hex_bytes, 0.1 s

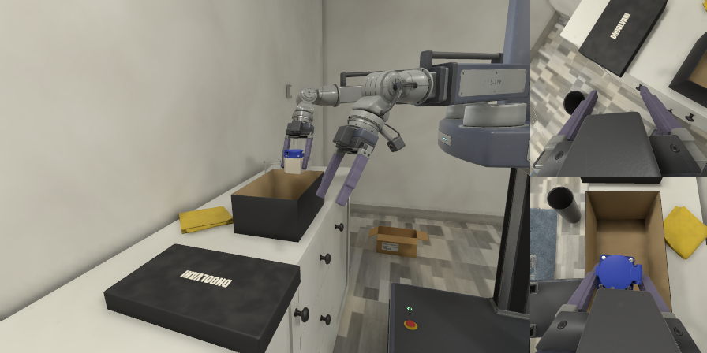R 80 199 905, -24 86 -44, -87 1 50, 61. L 122 188 554, -48 85 -24, -24 14 96, 80. Camera 357, -1 25 97, 100 6 0

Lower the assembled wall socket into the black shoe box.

8CE8108817EA7FC8174F7800800800800800800000
